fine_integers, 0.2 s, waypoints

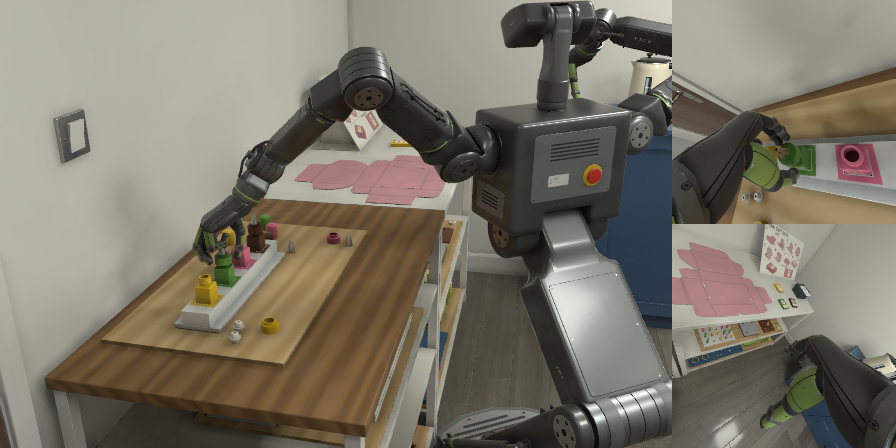R 381 -306 314, 0 0 -100, 100 0 0, 96, tips 15 -12 123, 21 106 124, 4 106 125, -13 107 122, -28 104 102. L 145 705 111, 0 -1 -100, -12 -99 1, 44, tips 15 -17 124, 23 -76 126, 6 -76 125, -10 -40 66, -22 -40 59. Base. Camera -1220 925 707, 88 -31 -36, -34 -94 -3
38118,-30585,31435,22226,22188,31,9600,1493,-1202,12307,2112,10564,12425,394,10632,12533,-1255,10667,12163,-2816,10435,10223,14467,70485,11097,31308,-1839,68,4374,1450,-1731,12437,2346,-7617,12573,607,-7592,12496,-990,-4008,6593,-2155,-3959,5905,0,0,0

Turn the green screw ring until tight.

38293,-30628,31348,22235,22206,17,9600,1492,-1200,12307,2112,10562,12425,393,10631,12533,-1256,10666,12164,-2816,10434,10224,14465,70503,11114,28917,12078,-8,4407,1459,-1646,12429,2436,-7700,12565,622,-7641,12589,-990,-4012,6640,-2131,-3952,5832,21,13,-3
